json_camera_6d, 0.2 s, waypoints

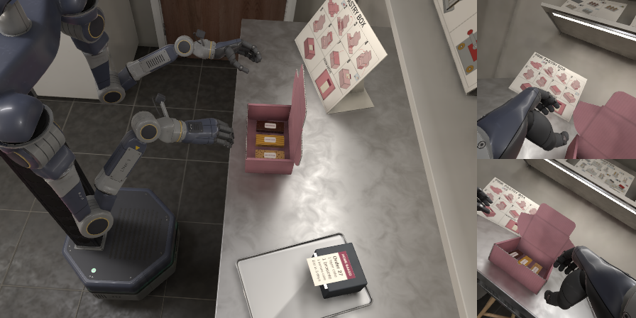R -59 -60 1183, 40 35 85, 90 -31 -30, 49, tips 15 15 125, 21 79 126, 4 79 125, -13 79 122, -28 81 110. L 47 -326 1355, 74 68 0, -66 71 -25, 50, tips 15 -15 124, 21 -79 126, 4 -80 125, -12 -80 121, -28 -82 109. Base. Camera 1130, 2 -55 -83
{"right": {"position": [-0.059, -0.060, 1.183], "rotation": [-0.161, -0.886, 0.435, 0.904, -0.309, -0.295], "gripper": 0.049, "thumb": [0.015, 0.015, 0.125], "index": [0.021, 0.079, 0.126], "middle": [0.004, 0.079, 0.125], "ring": [-0.013, 0.079, 0.122], "little": [-0.028, 0.081, 0.110]}, "left": {"position": [0.047, -0.326, 1.355], "rotation": [0.169, -0.184, -0.968, -0.655, 0.713, -0.250], "gripper": 0.050, "thumb": [0.015, -0.015, 0.124], "index": [0.021, -0.079, 0.126], "middle": [0.004, -0.080, 0.125], "ring": [-0.012, -0.080, 0.121], "little": [-0.028, -0.082, 0.109]}, "base": [0.000, 0.000, 0.000]}

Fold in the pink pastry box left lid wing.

{"right": {"position": [-0.020, -0.044, 1.202], "rotation": [-0.161, -0.885, 0.436, 0.904, -0.310, -0.296], "gripper": 0.051, "thumb": [0.015, 0.015, 0.125], "index": [0.021, 0.079, 0.126], "middle": [0.004, 0.080, 0.125], "ring": [-0.013, 0.079, 0.122], "little": [-0.028, 0.081, 0.110]}, "left": {"position": [0.086, -0.315, 1.367], "rotation": [0.170, -0.183, -0.968, -0.656, 0.713, -0.250], "gripper": 0.049, "thumb": [0.015, -0.015, 0.124], "index": [0.021, -0.079, 0.126], "middle": [0.004, -0.079, 0.126], "ring": [-0.012, -0.080, 0.121], "little": [-0.027, -0.081, 0.109]}, "base": [0.000, 0.000, 0.000]}
